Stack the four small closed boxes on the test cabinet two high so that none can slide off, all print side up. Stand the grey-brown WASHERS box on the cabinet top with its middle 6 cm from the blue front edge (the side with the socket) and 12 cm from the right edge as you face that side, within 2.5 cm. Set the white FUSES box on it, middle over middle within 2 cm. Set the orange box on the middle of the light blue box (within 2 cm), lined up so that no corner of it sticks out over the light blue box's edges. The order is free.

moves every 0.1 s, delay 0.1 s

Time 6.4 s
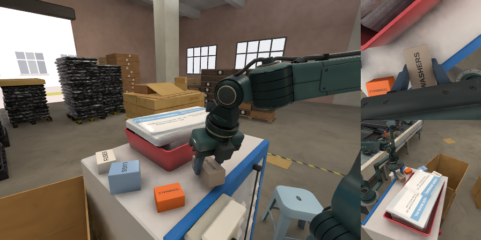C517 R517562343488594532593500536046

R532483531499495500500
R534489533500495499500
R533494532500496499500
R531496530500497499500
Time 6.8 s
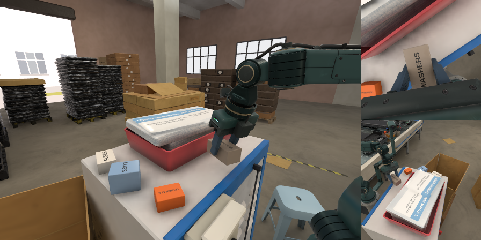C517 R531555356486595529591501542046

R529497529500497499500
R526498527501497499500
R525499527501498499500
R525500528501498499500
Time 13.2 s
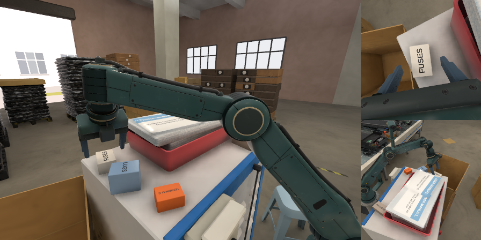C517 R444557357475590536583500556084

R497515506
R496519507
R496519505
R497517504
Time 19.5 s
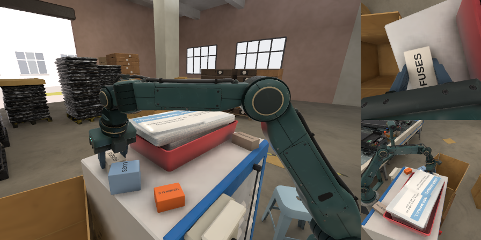C517 R448568359475593528575500566049

R500500500500500500490
R500500500500500500490
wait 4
R501487500
R503473500501500501500
R506459500502499503500
R510452500504499504500
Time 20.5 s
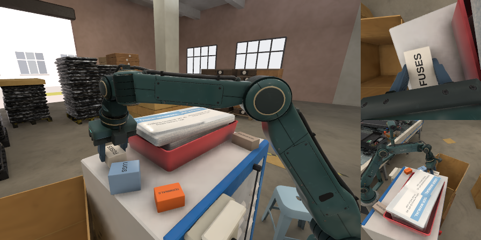C517 R449560359474592529575500566049

R518449498503498505500
R525453496502496504500
R533456496502495503500
R539463496502496502500
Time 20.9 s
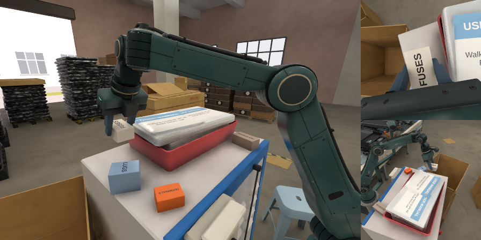C517 R457539358467589531572503570049

R545473499501497500500
R551481503501497499500
R554489507501498498500
R555495508500499498500
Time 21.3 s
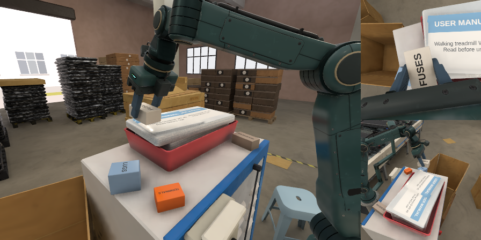C517 R477528358464588531568502573049

R555499510
R555501511
R554503512500501499500
R554503512500502499500
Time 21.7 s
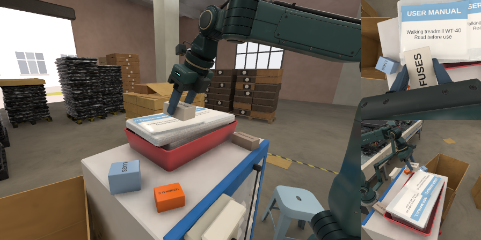C517 R503528363466589531568501573049

R554504513500503500500
R553505514500503501500
R549505514500504500500
R545505514501505499500
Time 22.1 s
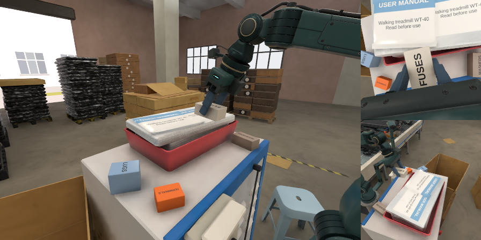C517 R523530368466589532571501571049

R542507515501505498500
R542508516500505497500
R540510518499505497500
R538513521498506497500
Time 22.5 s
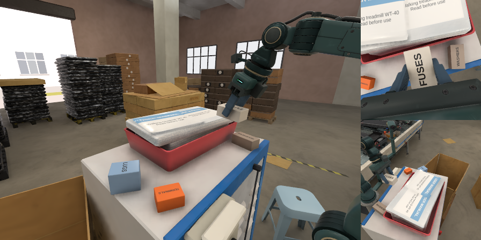C517 R541533375471589535576499565049

R536515524497506496500
R534519530496506497500
R531524535496506498500
R524526534497505499500
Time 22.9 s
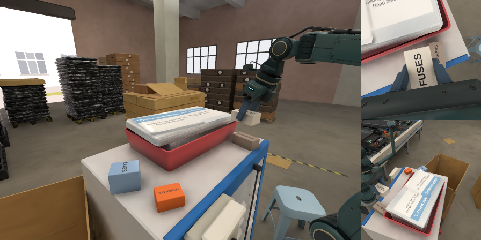C517 R556541386478592532581499559049

R516525528499504499500
R509524518500502500500
R503520508
R500511502
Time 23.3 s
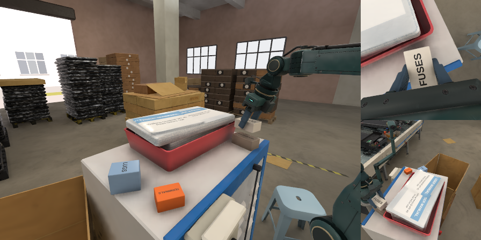C517 R562552396479593531583500555049

hold
R500499500
hold
R500501500
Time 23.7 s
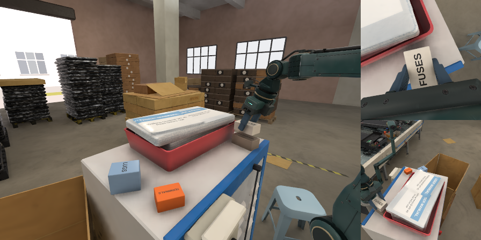C517 R562553396479593531583500555049

R500507499499501500500
R499512498499502499500
R499511498
R500508499
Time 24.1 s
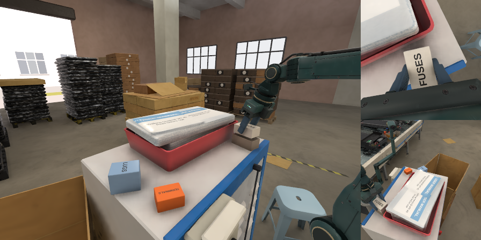C517 R562556396481593531584500554049

hold
hold
R500500500500500500522
hold
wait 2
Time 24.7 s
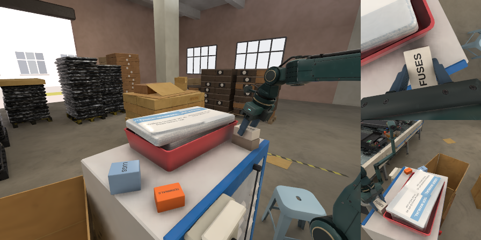C517 R562558396481593531584500554049

hold
hold
hold
hold
R503486497500500500508
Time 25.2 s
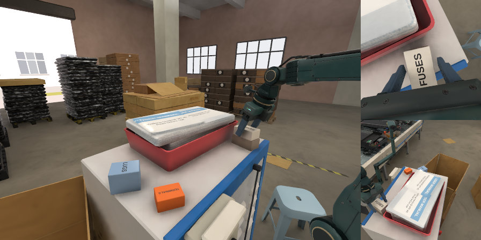C517 R562558396481593531584500554071

R503472491
R495466481500495500500
R484470472500489500500
R475480467500484499500
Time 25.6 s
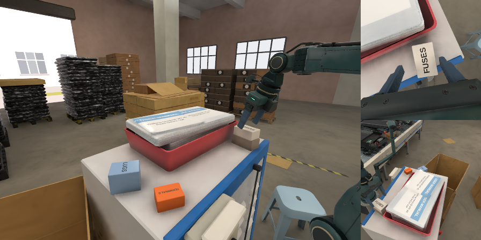C517 R561547390479593530582500558079

R470492466500482499500
R467499466500481500500
R466502465499481500500
R466504466499481500500
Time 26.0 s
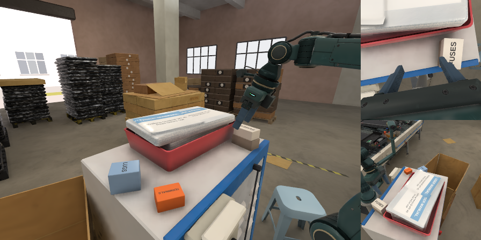C517 R548543376473593525564498577079

R466505466499481500500
R466505466499481500500
R466505467498481500500
R467506467498481500500
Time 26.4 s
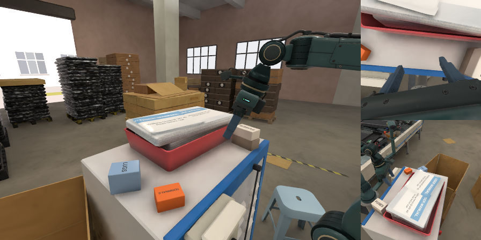C517 R534545361469594516541498591079

R467506467498481500500
R467507466499481500500
R466507467499481501500
R466507467499481501500
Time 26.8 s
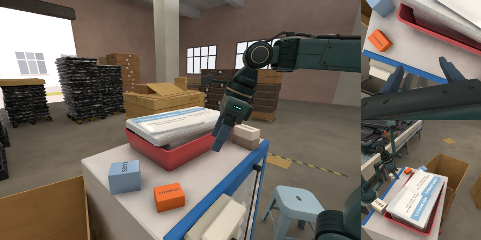C517 R521547347466594505515500599079

R466508467499481501500
R466509467499481502500
R466511467499481502500
R468513470500483502500
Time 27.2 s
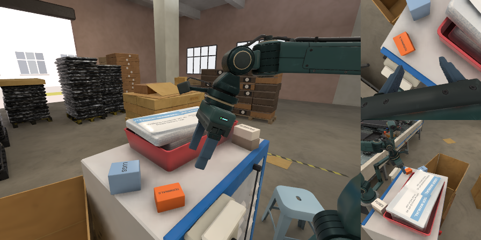C517 R507550334465593495487501599079

R471515475500486502500
R478516483499490502500
R486517491499495501500
R494511497
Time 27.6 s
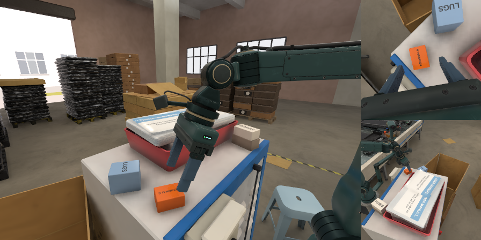C517 R496556325464593488470500595079

hold
R500501500
hold
R499502499
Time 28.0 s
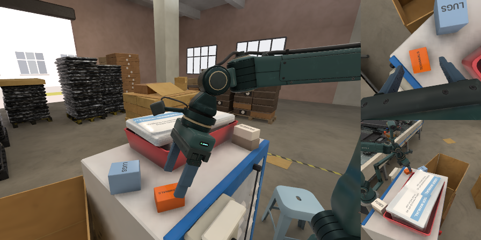C517 R495558324464593488469501595079

R497510498501499500500
R495520497
R494523497
R494519498
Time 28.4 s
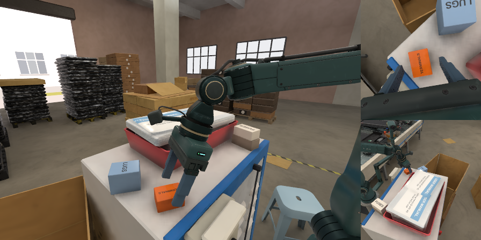C517 R494564323465593488468500595079

R496510499
R499503500
hold
hold
R500500500500500500460
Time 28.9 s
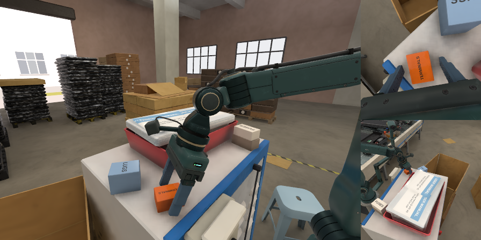C517 R492568323464593489468500595079

R500500500500500500460
R500500500500500500460
R500500500500500500460
R500500500500500500460
R500500500500500500490
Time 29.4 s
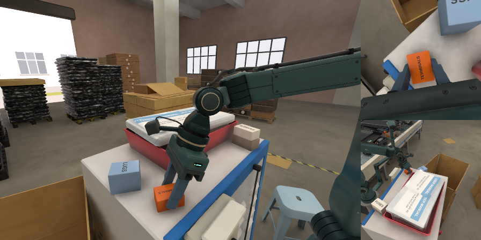C517 R492568323464593489468500595044

R500500500500500500490
R500500500500500500490
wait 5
R501489500
R500477501
R492466503500501501500
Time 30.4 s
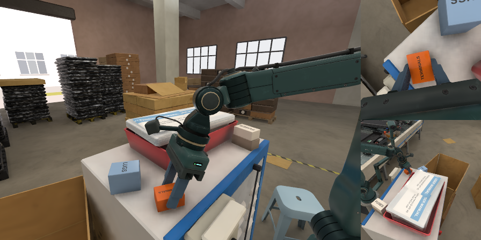C517 R493566323465593488468500595044

R483461505499501501500
R474463509499501501500
R466469514499502501500
R461478519500503500500
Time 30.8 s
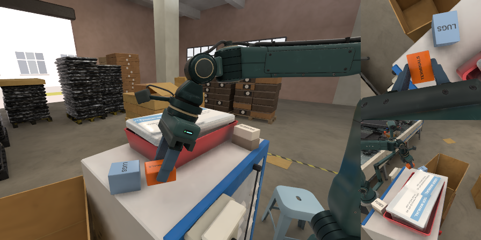C517 R486551325463592488470500595044

R459486522500504499500
R463496521500504499500
R469504518500504500500
R480510511
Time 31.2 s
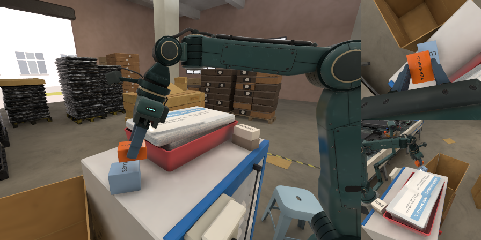C517 R470545334464593490475501597044

R491513505
R498510501
hold
hold
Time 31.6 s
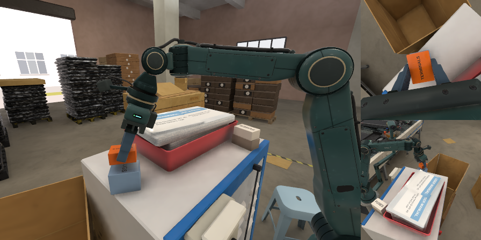C517 R464549337463593491477501597044

R500500500
R500501500
R500507500501500499500
R500512499
R499512499501500499500
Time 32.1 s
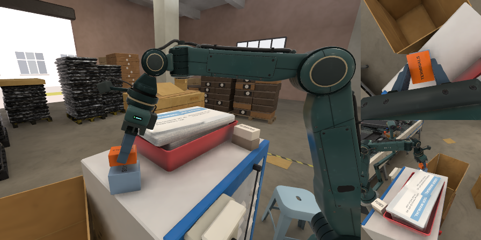C517 R465550337464593491477500597044

R500509500
R500505500
hold
hold
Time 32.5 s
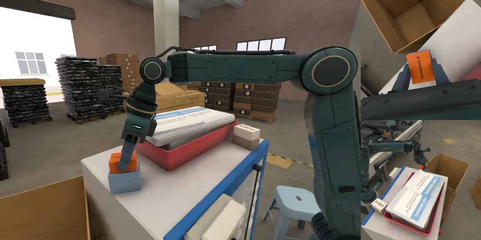C517 R464554336464593492477499597044

R500502500500500500523
hold
hold
R500501500500500499500
hold
